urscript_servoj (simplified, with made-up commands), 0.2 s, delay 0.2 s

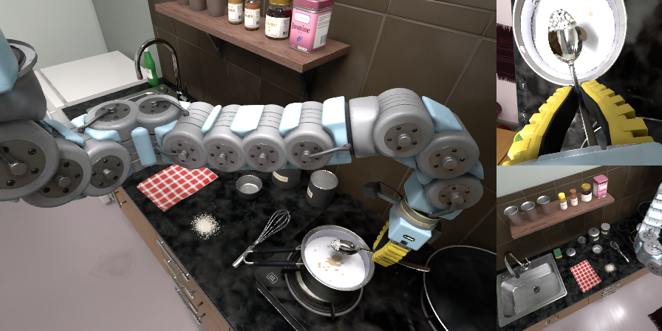R joints -11 31 33 5 -6 -40 -170, 572 -387 1110, -14 8 -99, 92 39 -9, 4. Torso joints 335. Base. Camera 158 -422 1633, 51 54 -67, 74 -67 2
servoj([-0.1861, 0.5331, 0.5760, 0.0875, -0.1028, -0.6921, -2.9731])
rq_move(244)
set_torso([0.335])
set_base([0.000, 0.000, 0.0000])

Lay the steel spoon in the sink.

servoj([-0.3536, 0.4789, 0.5989, 0.1316, -0.2259, -0.6934, -2.8835])
rq_move(255)
set_base([0.000, 0.000, -0.0002])
